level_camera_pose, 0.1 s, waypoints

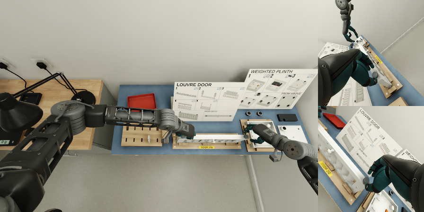R 483 741 141, 1 100 0, -33 0 94, 32, tips 15 23 124, 24 70 126, 6 70 126, -10 40 66. L 132 742 143, 0 100 1, -99 0 13, 33, tips 15 -23 125, 24 -70 126, 7 -71 125, -10 -40 66. Base. Head 16 67. Camera 1732, 0 92 39, 100 0 0
R621685285501600500467500594032t500500500i500500500m500500500r500500500 L533686286500600501401500513033t500500500i500500500m500500500r500500500 B500500500 E500500

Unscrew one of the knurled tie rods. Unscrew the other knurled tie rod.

R620685285501600501492499600032m500500499 L533686286500600500408500539033m500499500r500500499
